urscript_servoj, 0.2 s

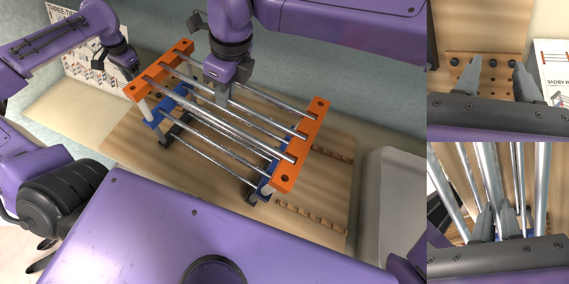R joints 129 5 82 91 97 103 -27, 369 88 322, 0 1 -100, 97 -24 0, 16. L joints 137 81 43 101 -49 -107 38, 460 459 174, 0 0 -100, 23 97 0, 49. Torso joints 739. Base. Head 20 64. Camera 109 22 633, 41 15 -90, 34 -94 0
servoj([2.2586, 0.0852, 1.4253, 1.5880, 1.6922, 1.8024, -0.4661]) # right
rq_move(213) # right
servoj([2.3899, 1.4091, 0.7553, 1.7585, -0.8551, -1.8753, 0.6587]) # left
rq_move(123) # left
set_torso([0.739])
set_base([0.000, 0.000, 0.0000])
set_head([0.3486, 1.1148])

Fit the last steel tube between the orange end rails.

servoj([2.2579, 0.0842, 1.4251, 1.5875, 1.6919, 1.8019, -0.4665]) # right
rq_move(182) # right
set_base([0.000, 0.000, -0.0002])
